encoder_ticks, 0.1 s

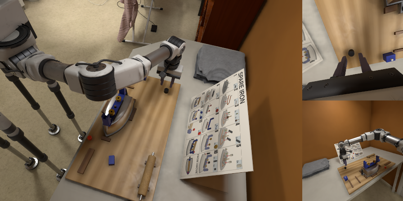R joints 18 105 -102 89 -74 79 158, 748 241 87, -1 0 -100, -100 1 1, 36. Torso joints 602. Base. Camera 786 -374 752, -10 59 -80, 96 27 7
2253,3242,892,3056,1208,2952,3847,36,602,0,0,2048

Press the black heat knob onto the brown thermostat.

2243,3236,882,3045,1199,2941,3845,36,602,0,0,2048
